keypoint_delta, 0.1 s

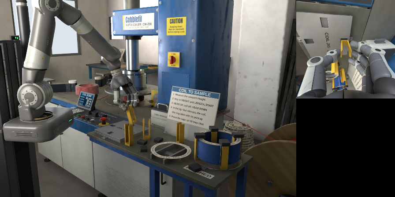R -110 364 1388, 30 95 -1, 65 -19 73, 29, tips 0 -26 176, 30 21 177, 0 26 178, -30 21 177. Base. Camera 496, 0 23 97, 100 1 0

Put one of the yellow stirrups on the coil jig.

R499502501511496510491502488t500504499i500499500m500494498r500499500 B500500500
